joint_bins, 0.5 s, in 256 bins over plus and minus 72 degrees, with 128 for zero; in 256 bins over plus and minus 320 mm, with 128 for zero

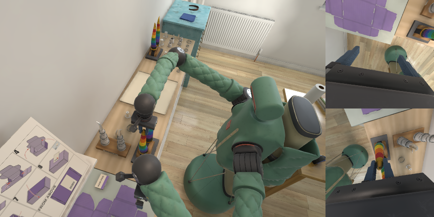R joints 112 4 -83 89 -68 99 1, 630 255 315, 0 0 -100, 100 -5 0, 21. L joints 144 78 -111 113 113 -115 38, 544 524 349, 0 0 -100, 0 -100 0, 110. Torso joints 459. Base. Camera 502 732 1102, 7 -63 -77, -97 -23 10

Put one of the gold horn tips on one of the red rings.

128 128 128 128 128 128 128 89 128 128 128 128 128 128 128 255 128 128 128 128
